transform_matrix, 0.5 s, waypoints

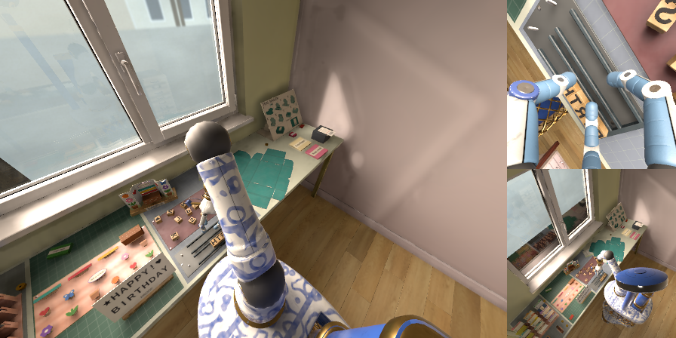R 398 -33 823, -16 41 -90, 32 -84 -44, 43, tips 0 -29 147, 26 15 146, -26 15 146. Base. Head -46 44. Camera -3 92 1537, 50 -52 -69, -72 -69 0
matrix: 0.932 0.324 -0.162 0.398 0.362 -0.837 0.410 -0.033 -0.003 -0.441 -0.897 0.823; gripper: 0.043; thumb: 0.000 -0.029 0.147; index: 0.026 0.015 0.146; middle: -0.026 0.015 0.146
base: 0.000 0.000 0.000
head: -0.803 0.767

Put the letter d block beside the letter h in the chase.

matrix: 0.360 0.841 -0.405 0.530 0.933 -0.326 0.153 -0.103 -0.003 -0.433 -0.901 0.823; thumb: 0.000 -0.030 0.147; index: 0.025 0.015 0.146; middle: -0.025 0.015 0.146
